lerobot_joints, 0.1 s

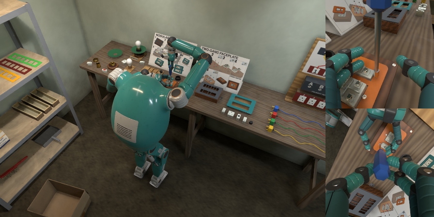R joints 123 37 -78 92 108 -89 43, 438 32 1045, 2 2 -100, 78 63 2, 12, tips 0 -14 146, 12 18 146, -12 12 146. L joints 27 38 -21 124 67 -45 64, 440 28 893, 40 -85 -34, -91 -42 -1, 50, tips 0 35 145, 12 -33 147, -12 -33 147. Torso joints 445. Base. Camera -872 -680 2171, 58 35 -73, 51 -86 0
{"right_j1.pos": 122.7, "right_j2.pos": 37.4, "right_j3.pos": -77.9, "right_j4.pos": 92.4, "right_j5.pos": 108.4, "right_j6.pos": -89.2, "right_j7.pos": 42.9, "right_grip.pos": 10, "right_thumb_x.pos": 0.0, "right_thumb_y.pos": -14.2, "right_thumb_z.pos": 145.8, "right_index_x.pos": 11.5, "right_index_y.pos": 18.5, "right_index_z.pos": 146.2, "right_middle_x.pos": -11.5, "right_middle_y.pos": 12.1, "right_middle_z.pos": 146.0, "left_j1.pos": 26.9, "left_j2.pos": 38.2, "left_j3.pos": -21.5, "left_j4.pos": 123.6, "left_j5.pos": 66.6, "left_j6.pos": -44.9, "left_j7.pos": 64.3, "left_grip.pos": 40, "left_thumb_x.pos": 0.0, "left_thumb_y.pos": 34.6, "left_thumb_z.pos": 145.4, "left_index_x.pos": 11.5, "left_index_y.pos": -32.9, "left_index_z.pos": 146.9, "left_middle_x.pos": -11.5, "left_middle_y.pos": -33.1, "left_middle_z.pos": 146.7, "t1.pos": 445.4, "forward.pos": 0.0, "left.pos": 0.0, "turn_left.pos": 0.0}

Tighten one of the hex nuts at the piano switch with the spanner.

{"right_j1.pos": 121.3, "right_j2.pos": 36.7, "right_j3.pos": -75.8, "right_j4.pos": 91.7, "right_j5.pos": 106.9, "right_j6.pos": -91.1, "right_j7.pos": 15.5, "right_grip.pos": 0, "right_thumb_x.pos": 0.0, "right_thumb_y.pos": -2.0, "right_thumb_z.pos": 140.5, "right_index_x.pos": 11.5, "right_index_y.pos": 6.1, "right_index_z.pos": 142.0, "right_middle_x.pos": -11.5, "right_middle_y.pos": 6.8, "right_middle_z.pos": 144.0, "left_j1.pos": 26.9, "left_j2.pos": 38.2, "left_j3.pos": -21.5, "left_j4.pos": 123.6, "left_j5.pos": 66.6, "left_j6.pos": -44.9, "left_j7.pos": 64.4, "left_grip.pos": 40, "left_thumb_x.pos": 0.0, "left_thumb_y.pos": 34.8, "left_thumb_z.pos": 145.2, "left_index_x.pos": 11.5, "left_index_y.pos": -33.0, "left_index_z.pos": 147.0, "left_middle_x.pos": -11.5, "left_middle_y.pos": -32.7, "left_middle_z.pos": 147.6, "t1.pos": 445.0, "forward.pos": 0.0, "left.pos": 0.0, "turn_left.pos": 0.0}
